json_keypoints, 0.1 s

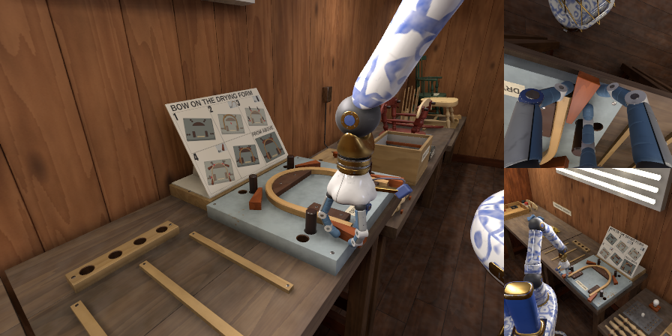R 387 -153 59, -2 -2 -100, 89 46 -2, 36, tips 0 -33 147, 20 12 145, -19 11 145. Base. Camera 648 295 414, -13 -92 -37, -98 17 -6
{"arm": {"points": [389.0, -150.3, 179.4, 362.3, -166.0, 60.1, 412.2, -140.0, 58.7], "thumb": [0.0, -33.1, 146.9], "index": [19.7, 11.7, 145.1], "middle": [-19.3, 11.5, 144.6]}, "base": [0.0, 0.0, 0.000]}

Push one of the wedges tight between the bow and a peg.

{"arm": {"points": [390.1, -150.3, 193.2, 360.6, -167.4, 73.9, 416.0, -138.5, 72.5], "thumb": [0.0, -30.3, 146.9], "index": [25.1, 14.8, 146.8], "middle": [-24.6, 14.5, 146.3]}}
